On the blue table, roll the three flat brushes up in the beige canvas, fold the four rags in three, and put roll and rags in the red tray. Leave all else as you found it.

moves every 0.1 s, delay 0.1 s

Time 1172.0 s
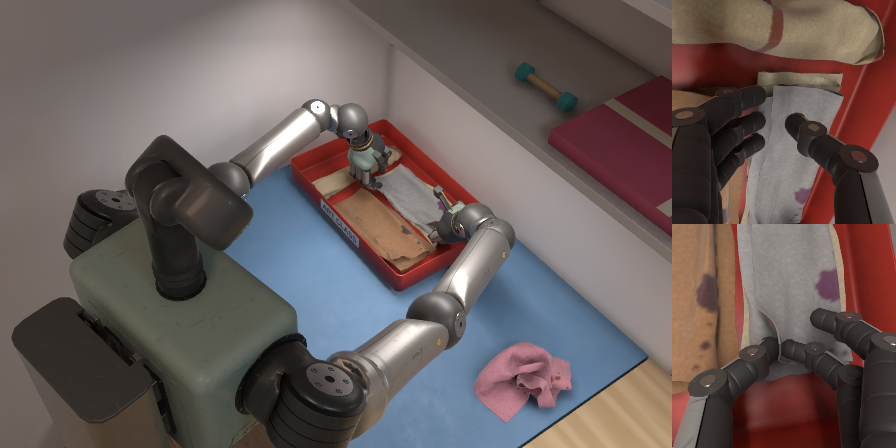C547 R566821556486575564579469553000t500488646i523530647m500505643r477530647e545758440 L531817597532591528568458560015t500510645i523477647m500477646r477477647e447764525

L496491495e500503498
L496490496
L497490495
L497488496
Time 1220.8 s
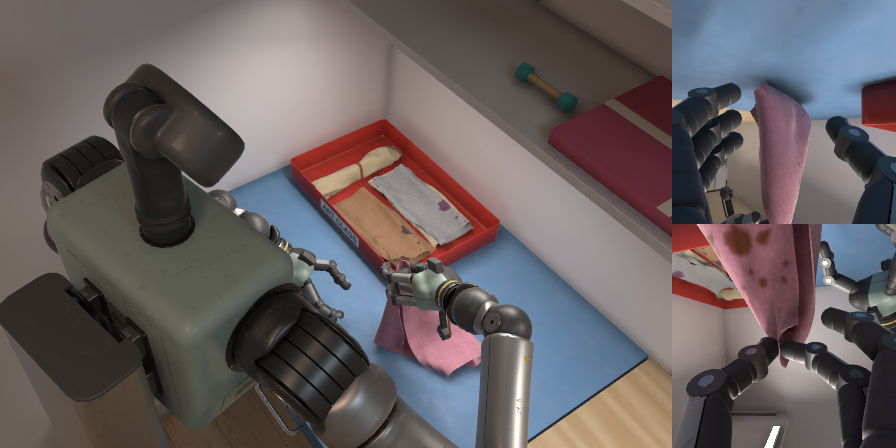C547 R539777485461550577411500455000t500487646i523538647m500505642r477538647e559753356 L506813495575561475532500595070t500545645i523458647m500457647r477457647e378765497

hold
hold
hold
hold
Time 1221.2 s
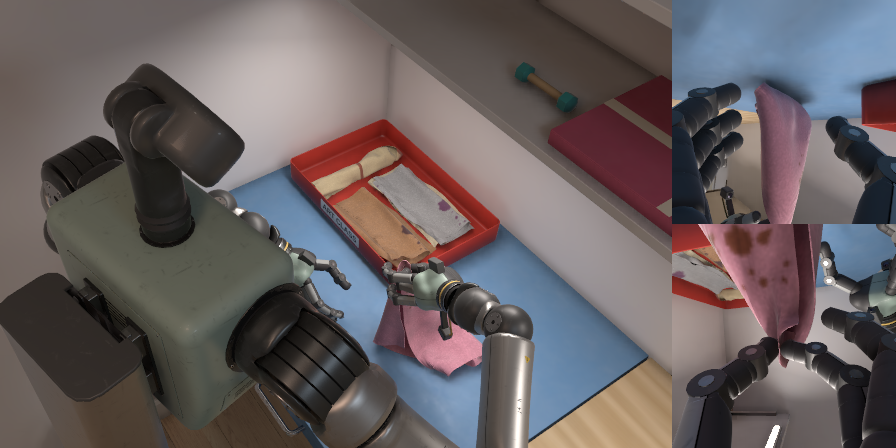C547 R539777485461550577411500455000t500487646i523538647m500505642r477538647e559752356 L506813495575561475532500595070t500545645i523458647m500457647r477457647e378765497

hold
Lt500508501i500491500m500507500r500492500
Lt500503501r500491499
Lt500498502i500491499m500507500r500491499
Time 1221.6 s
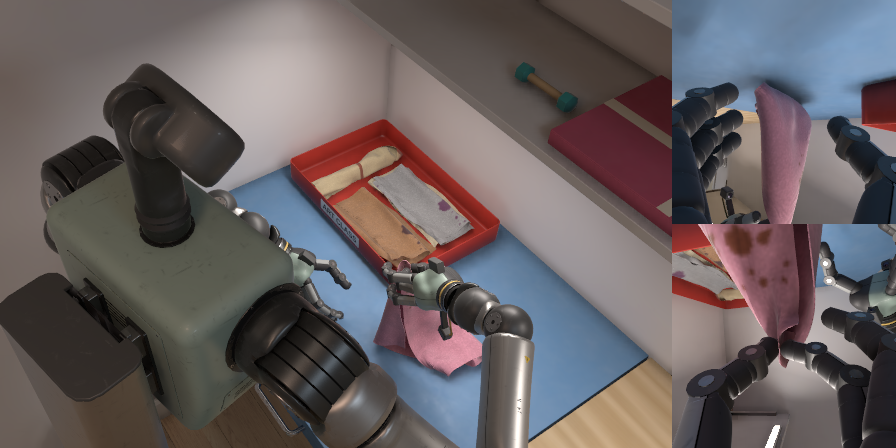C547 R539777485461550577411500455000t500487646i523538647m500505642r477538647e559752356 L506813495575561475532500595069t500548645i523452647m500462647r477452647e378765497

Lt500498502i500494500m500506501r500494500
Li500496500m500506500
Lt500501501m500506500
Lt500503501m500507500
